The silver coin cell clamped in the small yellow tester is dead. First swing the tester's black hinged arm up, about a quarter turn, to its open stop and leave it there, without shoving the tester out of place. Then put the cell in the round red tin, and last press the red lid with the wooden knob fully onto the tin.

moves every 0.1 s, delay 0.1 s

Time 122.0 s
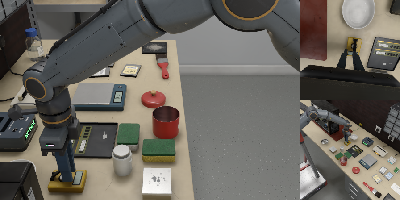C534 R446648383500600500501500600021e532525353

R487490500
R486492501
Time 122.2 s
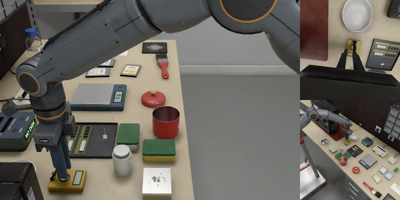C534 R443646383500600500501500600021e531525353

R486495501
R487497500
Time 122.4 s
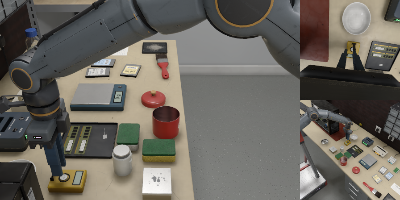C534 R440644383500600500501500600021e530527353

R489499500
R492500500
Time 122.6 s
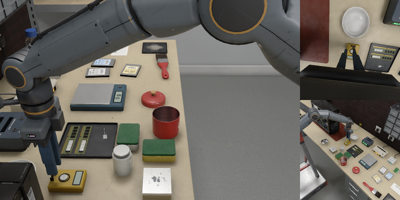C534 R436643383500600500501500600021e528530353

R496500500
R499500500500500501504
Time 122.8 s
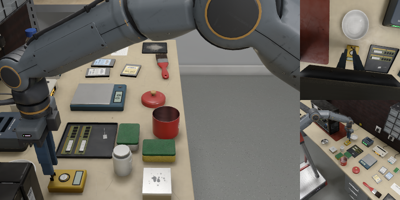C534 R435643383500600500501500600021e527531353

R504501502
R509504505
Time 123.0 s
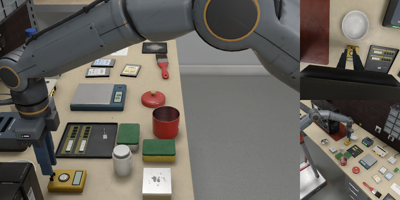C534 R435643383500600500501500600021e527531353

R514511507
R516517508
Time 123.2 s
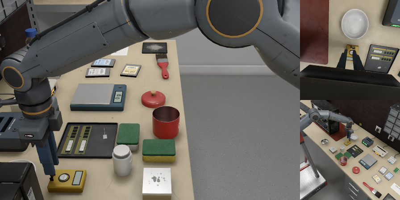C534 R437644384500600500501500600025e528530354

R511516506
R505510503
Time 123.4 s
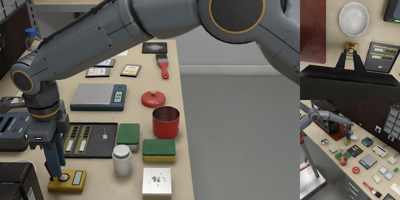C534 R440648386499600500501500600025e529529355

R501505501
hold
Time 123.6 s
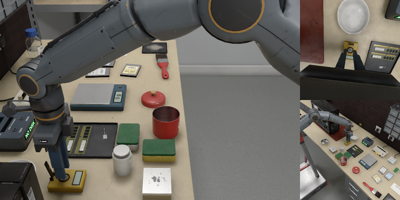C534 R441650387499600499501501600025e529529355

hold
hold
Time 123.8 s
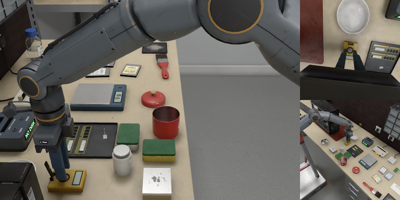C534 R441651387500600500501500600025e529530355

R499507500
R499514500
R499512500
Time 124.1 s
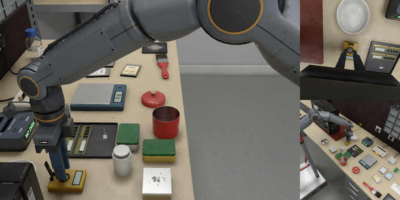C534 R441652387499600500501500600025e529530356

R499505500
hold
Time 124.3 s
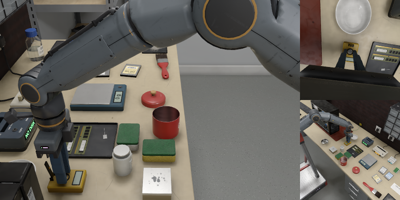C534 R441655387500600500501500600025e528532356

hold
R500501499500500500494
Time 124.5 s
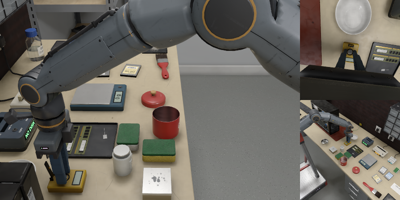C534 R441655387500600500501500600025e528532356

hold
R500501500
